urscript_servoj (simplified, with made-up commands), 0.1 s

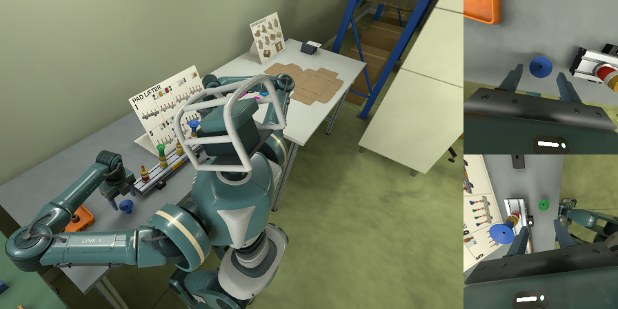R joints -46 113 65 124 -67 95 -49, 343 -276 998, 0 0 -100, -97 -23 0, 52. L joints 102 48 -99 119 -83 86 -108, 386 167 900, 0 0 -100, 2 -100 0, 68. Torso joints 309. Base. Camera -224 419 1734, 38 -60 -71, -80 -59 7
right: servoj([-0.7947, 1.9670, 1.1355, 2.1696, -1.1766, 1.6513, -0.8554])
right: rq_move(136)
left: servoj([1.7738, 0.8312, -1.7230, 2.0839, -1.4515, 1.4988, -1.8821])
left: rq_move(96)
set_torso([0.309])
set_base([0.000, 0.000, 0.0000])

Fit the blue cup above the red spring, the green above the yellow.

right: servoj([-0.8419, 1.9112, 1.1006, 2.2211, -1.2542, 1.6098, -1.2975])
set_base([0.000, 0.000, -0.0001])
